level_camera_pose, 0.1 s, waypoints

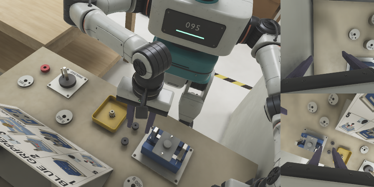R 55 556 313, 0 100 0, -95 0 31, 42. L 284 603 93, 0 100 0, -94 0 34, 128. Camera 702, 8 79 61, 99 -10 0
R514639328500600500405500531042 L571651273500600500406500534128

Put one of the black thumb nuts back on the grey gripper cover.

R505651330500600500405500530042
